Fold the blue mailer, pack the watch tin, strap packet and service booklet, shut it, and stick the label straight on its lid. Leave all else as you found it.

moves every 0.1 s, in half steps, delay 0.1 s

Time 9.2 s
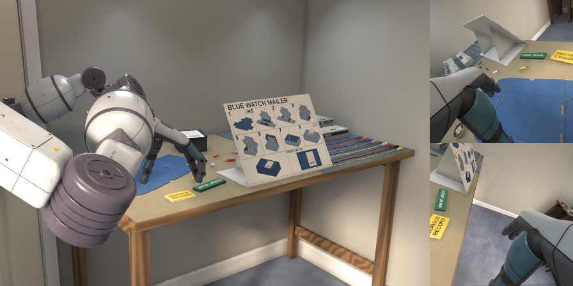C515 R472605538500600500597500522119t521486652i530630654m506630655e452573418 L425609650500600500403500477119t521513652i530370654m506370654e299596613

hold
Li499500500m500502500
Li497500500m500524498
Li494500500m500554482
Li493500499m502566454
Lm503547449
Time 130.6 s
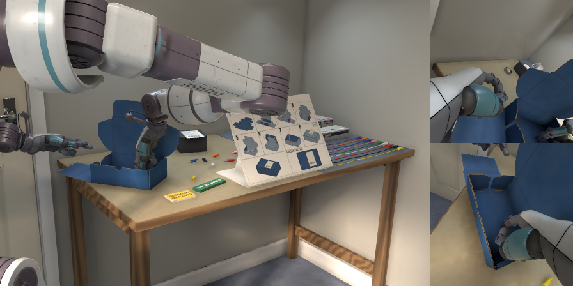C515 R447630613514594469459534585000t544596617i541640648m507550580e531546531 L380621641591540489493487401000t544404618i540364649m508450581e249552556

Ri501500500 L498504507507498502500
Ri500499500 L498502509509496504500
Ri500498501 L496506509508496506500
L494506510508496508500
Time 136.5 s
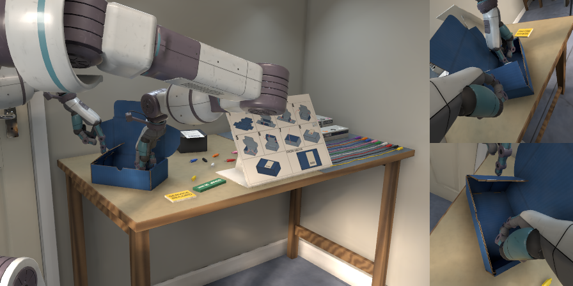C515 R447630614514594469459534585000t544596617i539633651m507550580e531546531 L387614642481598506402480500000t545405617i539367651m508450580e282561576

Ri502501499 L529524508501520525500i503493497
Ri502502499 L522524504504510528500i502495498
Ri502502499 L513520503507504531500i501496498
L505516503509502533500i500499499
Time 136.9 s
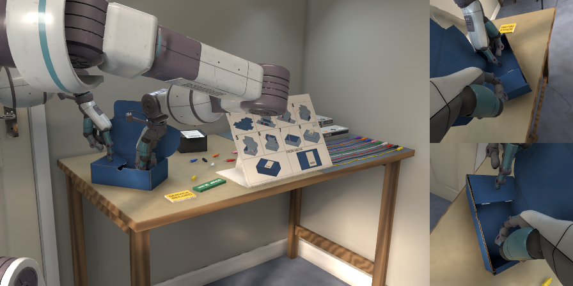C515 R447630613514594469459534585000t544596617i540634650m507550580e531546531 L391617643463592511408462510000t545405617i542360648m508450580e294558583

Ri502502499 L499514504512500534500i500499500e537476523
Ri502502499 L495512505511498532500i499502501e533476522
Ri502503499 L495508505506498521500
L497506503i498506503
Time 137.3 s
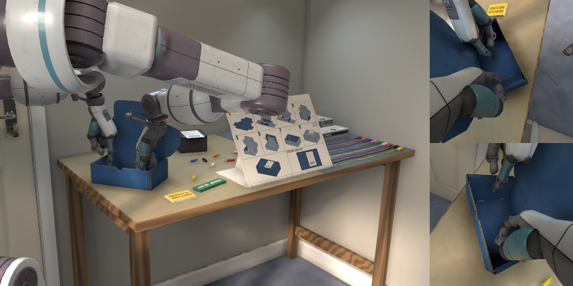C515 R447630613514594469459534585000t544596617i540635650m507550580e531546531 L390618643447583516417445507000t545405617i543358647m508450580e301554587

Li498505502
Li498506503
Ri502503499
R503522495 L493506506503500510500i498508503
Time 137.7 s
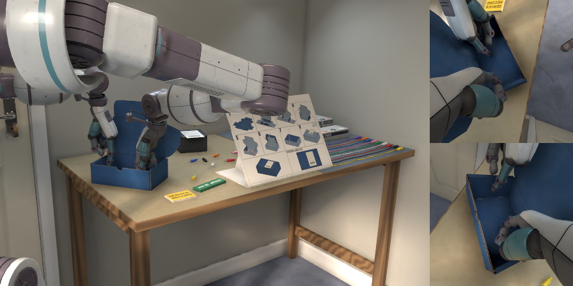C515 R447630613514594469459534585000t544596617i540635650m507550580e531546531 L390617643446582516417444507000t545405617i542358647m508450580e301554588

R505522495 L491504507507500517500
L490504507507500517500i498510504
R507520496 L490504507505500517500i498512504
R509520495i499499501 L488506508504500513500i498513505
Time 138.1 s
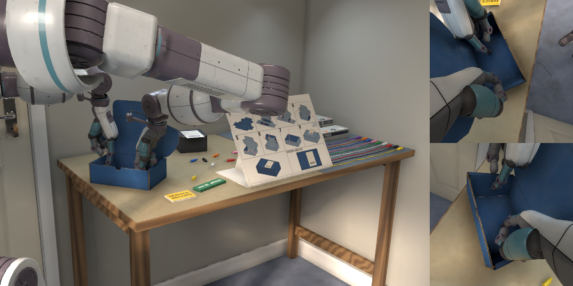C515 R447630613514594469459534585000t544596617i542639648m507550580e531546531 L390616643439577519422438506000t545405617i541357647m508450580e304552589

R511520495i498498501 L486510508503498512500
Ri498497502 Li497514505
L486514508i497516506
R509522495i497497502
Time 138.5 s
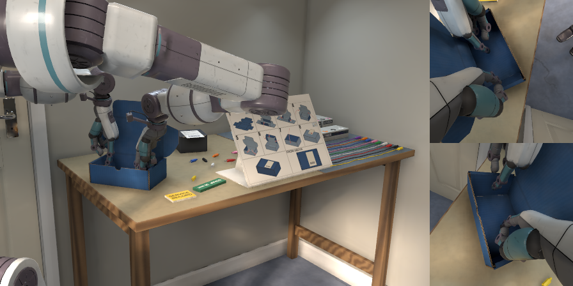C515 R447630613515594469458535584000t544596617i542640648m507550580e531546531 L390616643437575520424435505000t545405617i541356646m508450580e305552589

Ri497495502 Li497517506
Ri497494502 Li497518506
Ri497494502 L486512508502500508500i497519507
Ri496494502 Li496519507
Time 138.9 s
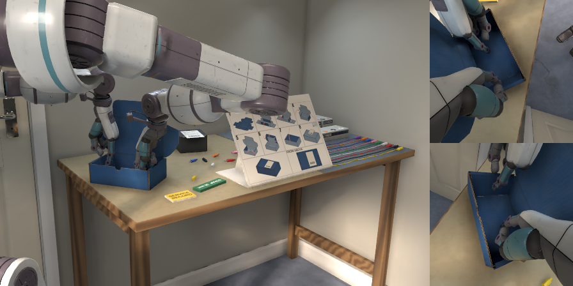C515 R447630613514594469458534584000t544596617i542640648m507550580e531546531 L390616643437575520424435505000t545405617i541358646m508450580e305552589

Ri496493502 Li496520507
Ri496494502 L482508509i496522507
Ri495492503 L480504510i496523508
Ri495491503 L480502510i496524508
Rm501500501 L480498510i497525508
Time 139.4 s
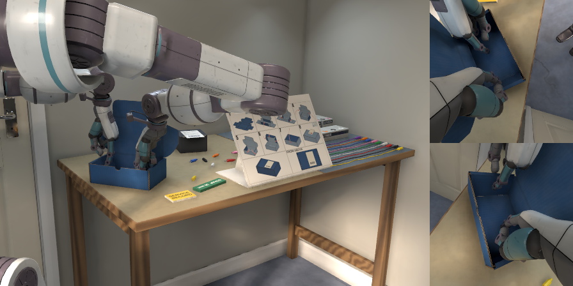C515 R447630613514594469458534584000t544596617i541640648m507550579e531546531 L389616643437575520424435506000t545405617i540356646m508450580e304552589

Ri495490504 L480500510i496528509
Ri498492503 L482500509i496529509
Li496530509
Rm499499501 Li496531509
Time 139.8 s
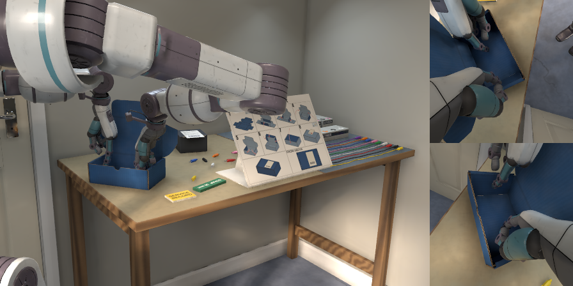C515 R447630613515594469458535584000t544596617i539636649m508550580e531546532 L389615643437575520424435505000t545405617i541357647m508450580e304551590

Li496532509
Ri499493503 Li495533509
L486506508i495534509
R514524492i500493502 L497506503502498508500i495535509
R514526492i500493502 L506510498503496510500i495536509
R514528492 L510518497504498513500i495534507
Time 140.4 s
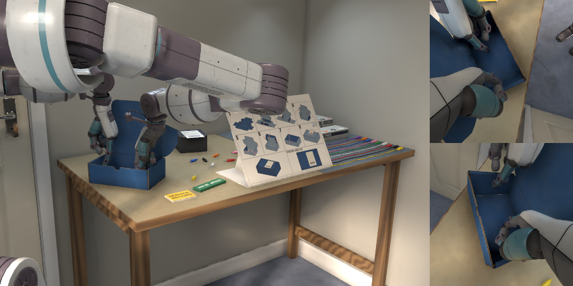C515 R447630613516594469458535584000t544596617i539636650m507550580e531546532 L390615643436575520425434505000t545405617i540364650m508450580e306552590

R514528492 L508522500504500513500i496530505
Ri500494502 L491520505503500512500i497528504
R514528492m500500502 L474516509i498525503
L463514515i498523503
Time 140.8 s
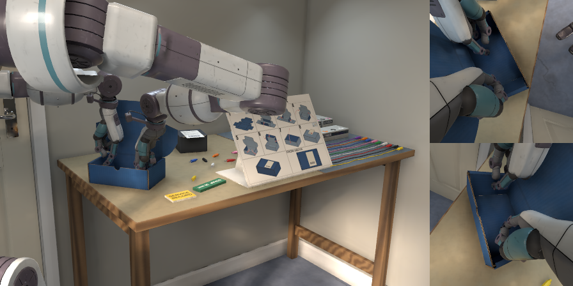C515 R446630614515594469458534584000t544596617i539635650m507550579e531546532 L393616642434572521427432504000t545405617i538376653m508450580e309552590

L455512517i498522503
Ri501495502m500499502 L453512517i498520503
L453514517i499519504
L459518516i499519504
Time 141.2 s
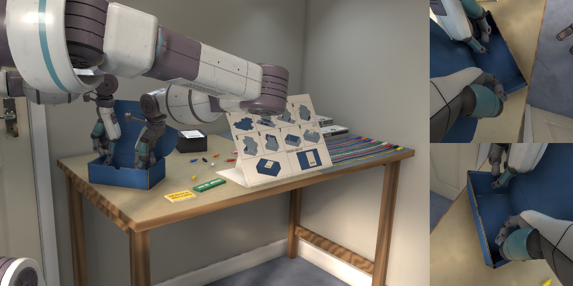C515 R447630613516594469458534584000t544596617i539636650m508550580e531546532 L391615642436574520425434504000t545405617i539367650m508450580e306552590

Li499521505
Li498523506
hold
hold
